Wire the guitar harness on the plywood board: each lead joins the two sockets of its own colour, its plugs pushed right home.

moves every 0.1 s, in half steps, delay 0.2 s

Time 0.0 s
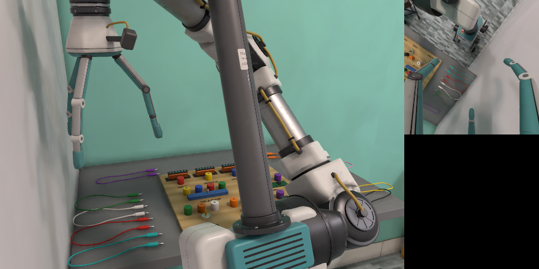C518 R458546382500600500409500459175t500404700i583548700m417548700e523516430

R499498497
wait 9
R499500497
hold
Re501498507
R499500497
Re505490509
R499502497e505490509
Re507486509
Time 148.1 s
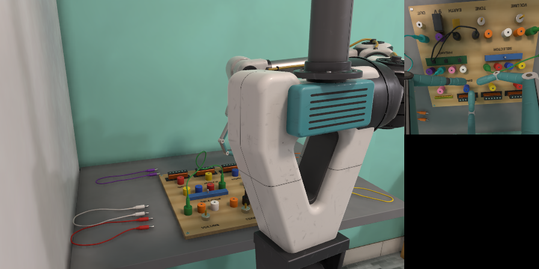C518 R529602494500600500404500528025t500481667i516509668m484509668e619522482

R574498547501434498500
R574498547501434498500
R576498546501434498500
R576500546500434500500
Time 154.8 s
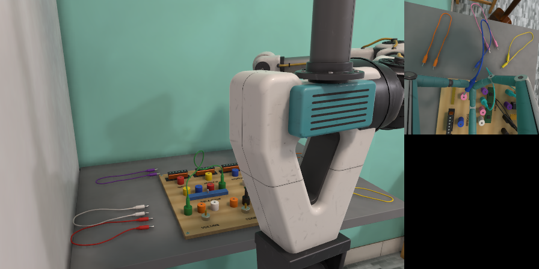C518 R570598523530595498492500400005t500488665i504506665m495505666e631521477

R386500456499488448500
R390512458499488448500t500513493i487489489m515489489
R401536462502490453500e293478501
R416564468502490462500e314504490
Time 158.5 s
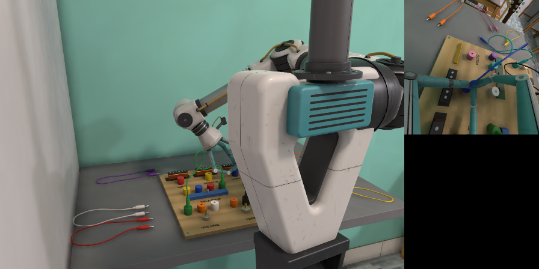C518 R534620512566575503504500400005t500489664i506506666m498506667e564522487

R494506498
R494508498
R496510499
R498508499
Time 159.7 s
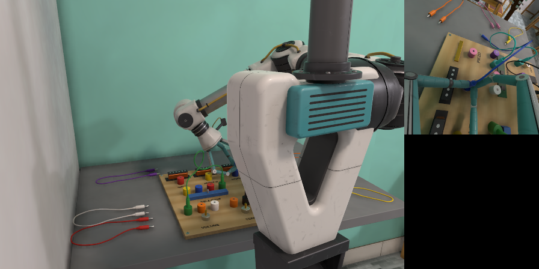C518 R533621512564576503504500400005t500489664i507506666m499507667e565523487

R499498497
hold
Rt500511495m511487487
Ri485489489m510487487
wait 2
Ri486489489
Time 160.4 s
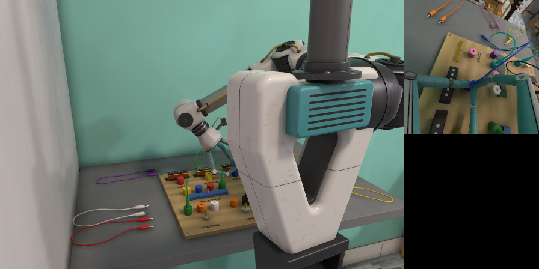C518 R533621512564576503504500400005t500489664i507506666m498506667e565522487

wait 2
R501500498499500504500t500506497i493493494m504492493
R502504501500500506500t500501500i502499500m498499500
R502504501497500512500t500499500i503500500m496500500
R502500501498500516500t500498500i504501500m495501500
R502496501498500527500t500498500i503501500
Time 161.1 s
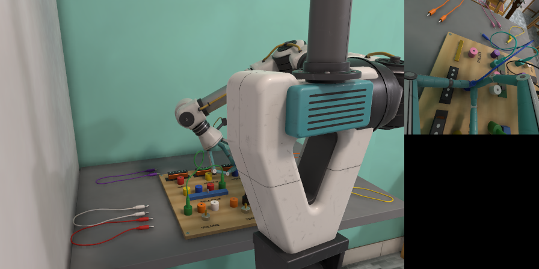C518 R533622512563578503504500400006t500489664i507506666m498507666e566522488

R504490501498500536500
R502486501499500545500t500499500i500500501m501500500
R502484501498500549500t500501500i499500500
R502482501498500549500t500502500m503499500
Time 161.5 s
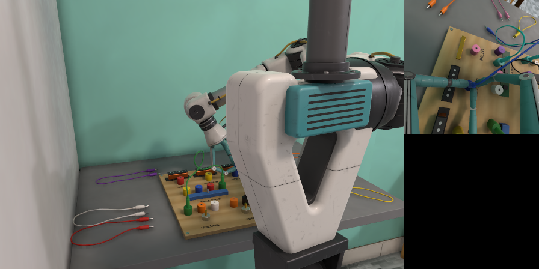C518 R533622512549587502504499400013t500486664i511508666m493508667e576520489

R500482500498500549500t500504500m503499500e617494489
R500480500498502547500
R498480499497502544500i499500500m503498499
R501482498498500538500m503497498
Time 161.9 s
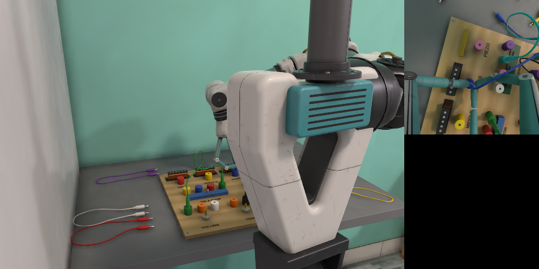C518 R531621513526596501505500400011t500488664i511508666m494510668e596519488

R499484497499500530500m503497498
hold
R498494499499500508500m502497498
hold
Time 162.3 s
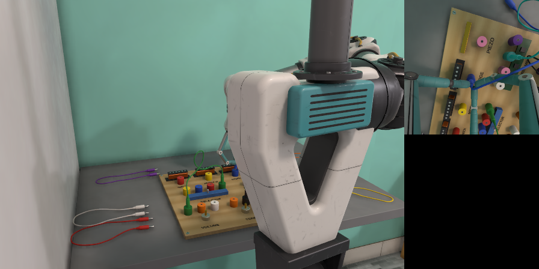C518 R530618513502600500504500400009t500490664i510508666m496509667e611519485

Rt500501499
hold
hold
Rm501497498
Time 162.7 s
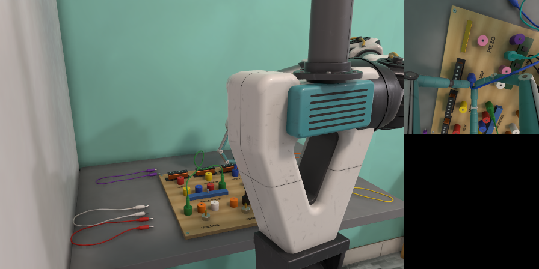C518 R529618513500600500504500400008t500490664i510508666m497509667e613520484

R499496497t500496504i498496501m497495500
R500492496m497495501
Ri497497501m497496501
R499494497i496498500
R497498497t500499500i496498500
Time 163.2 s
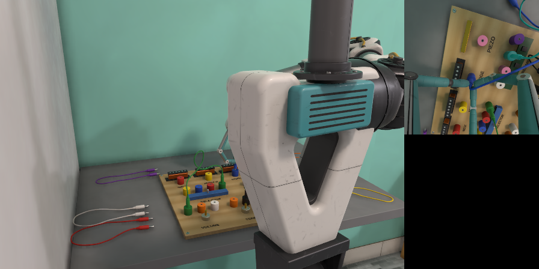C518 R529618513500600500504500400008t500487667i508505667m494506667e613519484

R497500497i496497500
R497502497t500501499i499499499m501499499
Rt500511494i489494492m512493492
Rt500520487i480488483m522487483
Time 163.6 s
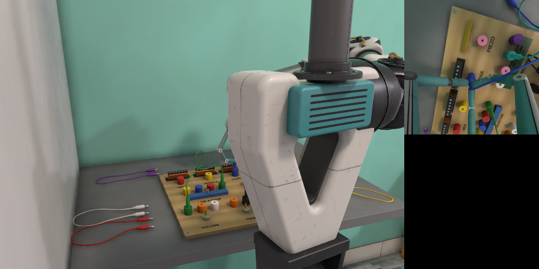C518 R529617513500600500504500400006t500486668i505503668m493504668e613519484

Rt500524482i472485476m529484476
hold
R500498500t500521484
Rt500521485
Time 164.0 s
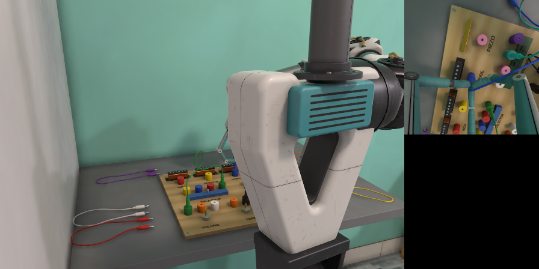C518 R529618512500600499504499400002t500491664i504503666m493504666e613520484

Ri474484479
R502500501t500520486i474485481m531483475
R504506501
R503510503
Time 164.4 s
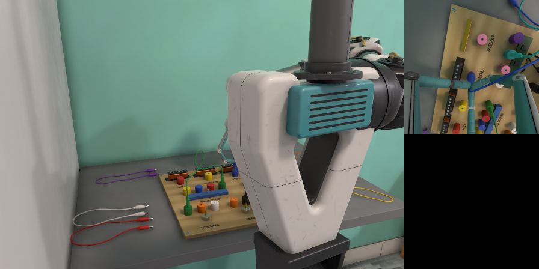C518 R529617512500600499504499400001t500492663i502502663m492504667e613520484

R505514504
R505520504
R506524502
R504528501
